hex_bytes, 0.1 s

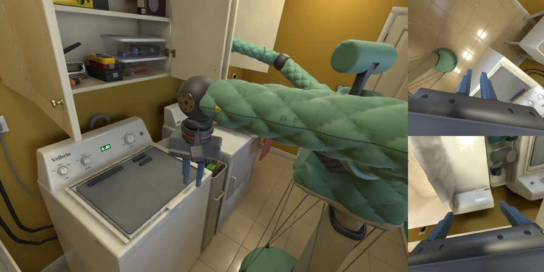R 53 279 1524, -18 98 13, -56 1 -83, 105. L 6 338 391, 0 100 0, -98 0 20, 20. Base. Camera 785, 5 48 88, 99 -10 0

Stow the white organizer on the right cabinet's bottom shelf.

8E47EB7C77F57F480502C800800800800800800D09800800800
